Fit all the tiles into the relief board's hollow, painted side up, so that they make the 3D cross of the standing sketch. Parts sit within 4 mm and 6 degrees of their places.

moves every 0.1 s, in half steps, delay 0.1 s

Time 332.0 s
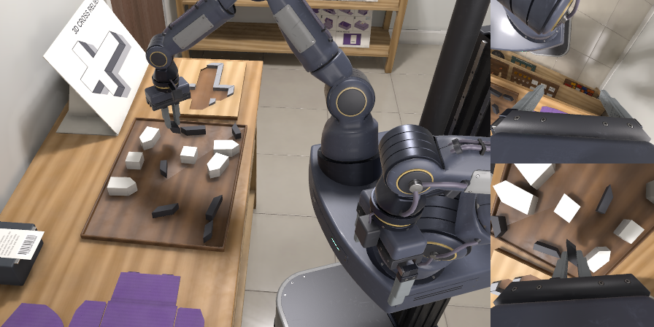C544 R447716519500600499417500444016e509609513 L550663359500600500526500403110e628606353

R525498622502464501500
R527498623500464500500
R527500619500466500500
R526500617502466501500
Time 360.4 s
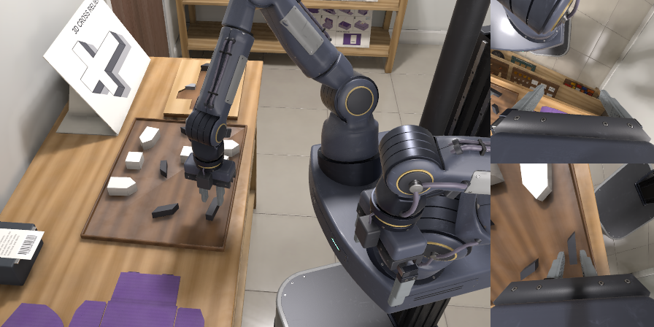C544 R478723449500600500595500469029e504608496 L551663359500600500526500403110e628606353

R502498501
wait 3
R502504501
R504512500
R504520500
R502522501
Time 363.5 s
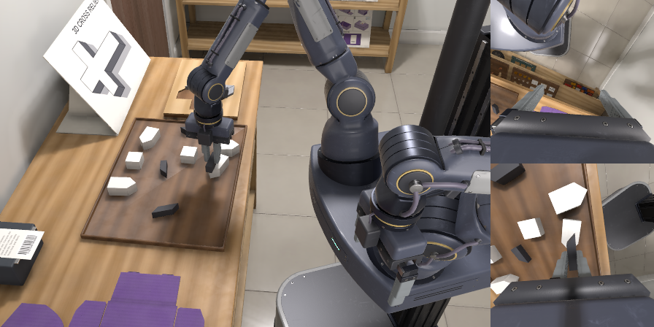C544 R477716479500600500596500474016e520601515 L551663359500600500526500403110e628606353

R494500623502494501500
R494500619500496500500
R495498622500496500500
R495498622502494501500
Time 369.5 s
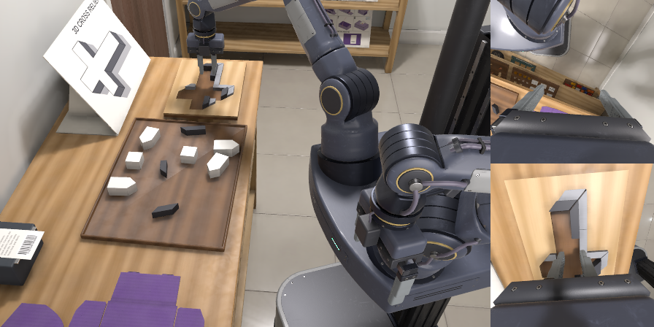C544 R467719582500600500600500494029e524623546 L551663359500600500526500403110e628606353

R469496372500494500500
R470498370
R471498373500496500500
R470498370498494499500
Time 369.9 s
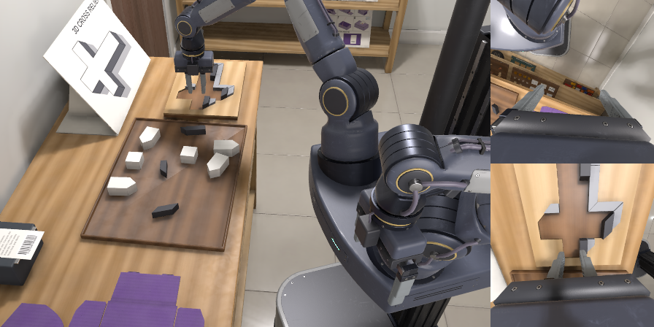C544 R460718555500600501600500497029e521615537 L551663359500600500526500403110e628606353

R469498372498494499500
R471498373499494502500
R470498370499494502500
R470498370500494500500
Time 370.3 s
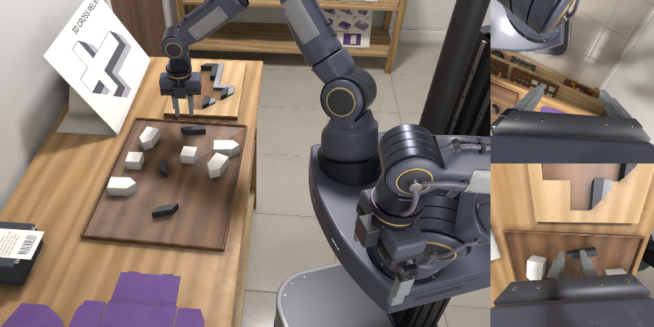C544 R453718526500600500600500502029e516612528 L550663359500600500526500403110e628606353

R471500373e461510464
R471500376500496500500
R475500390498494499500
R478502404497494501500
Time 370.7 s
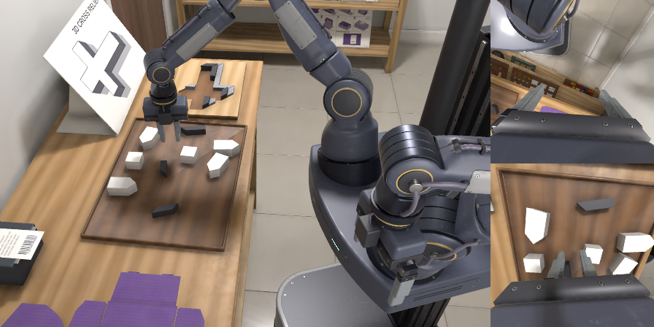C544 R446718499500600501600499506029e507614520 L550663359500600500526500403110e628606353

R484508431
R491512454
R497514479
R499512494
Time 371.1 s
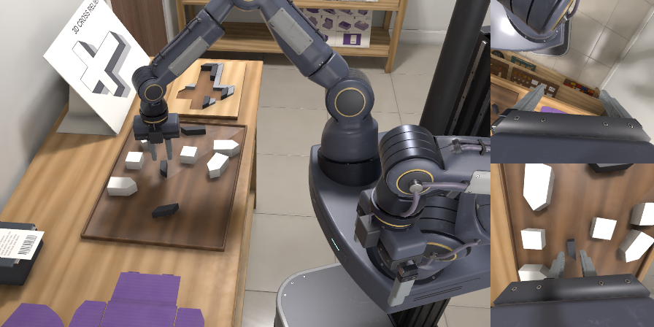C544 R443720486500600500600500508029e501617513 L550663359500600500526500403110e628606353

R502508501
R502504501
hold
hold
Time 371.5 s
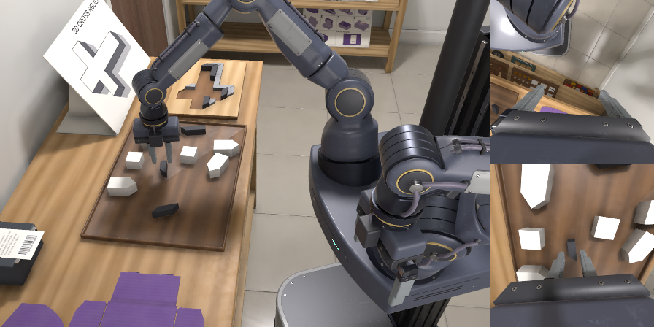C544 R442722485500600500600500508029e500618513 L551663359500600500526500403110e628607353

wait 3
R502500501
hold
hold
R502498501
hold
hold
R502504501500498500500
R501512503
R501520503
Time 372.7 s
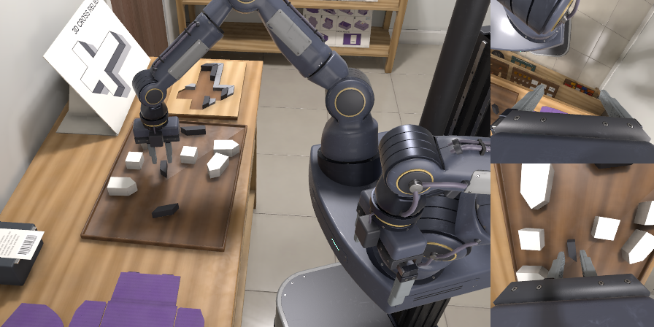C544 R443723485500600500600500508029e500618513 L551663359500600500526500403110e628606353

R502524501
R503518499
R502510501
hold
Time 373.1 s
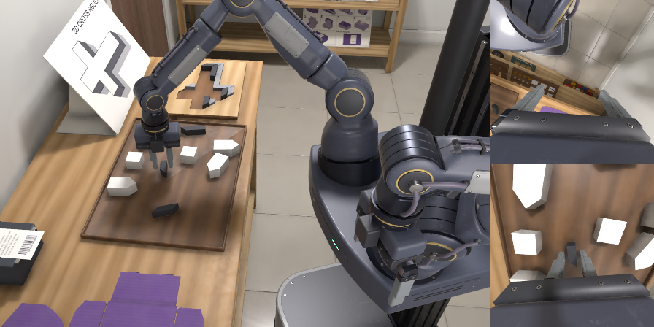C544 R442727485500600500600500509029e498620513 L550663359500600500526500403110e628606353

hold
R501498498500500500480
hold
hold
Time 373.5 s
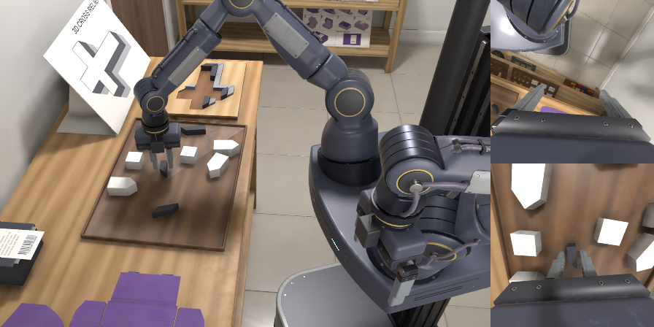C544 R442728485500600500600500509029e497621512 L551663359500600500526500403110e628606353

hold
hold
hold
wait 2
R502486501
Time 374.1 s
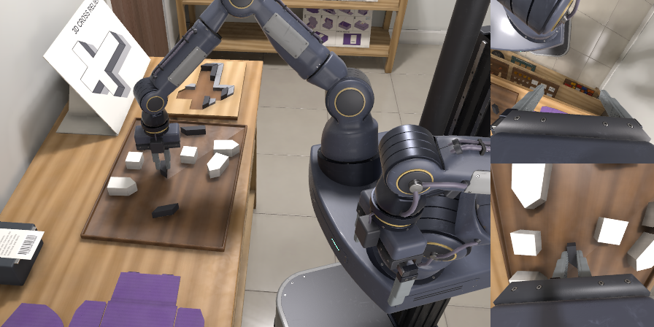C544 R442728485500600500600500509016e497621512 L551663359500600500526500403110e628606353

R502470501
R502456501
R501452503
R502462515500508500500
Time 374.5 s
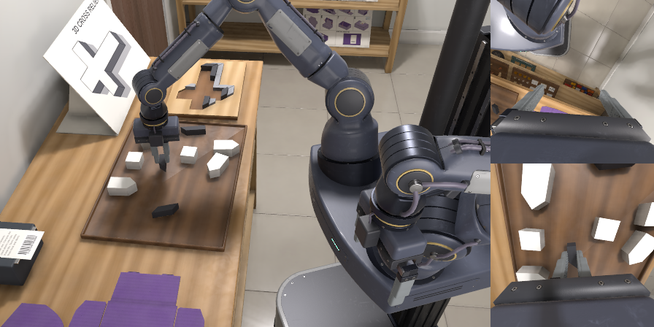C544 R442721485500600500600500508016e500618513 L551663359500600500526500403110e628606353

R505478534500518500500
R508488562500532500500
R511492585500546500500
R512494602500556500500
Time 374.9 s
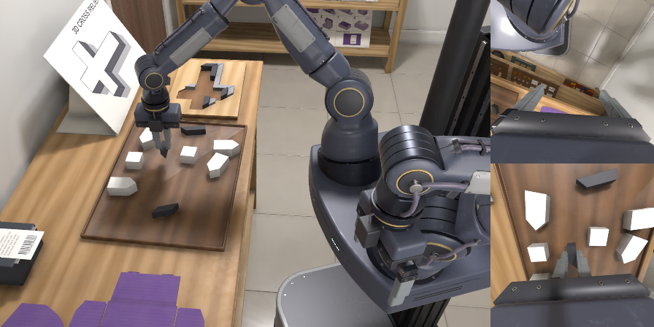C544 R443717495500600500600500490016e504614515 L550663359500600500526500403110e628606353

R513496612500562500500
R512498613500562500500
R511498615503564499500
R512498616503564499500
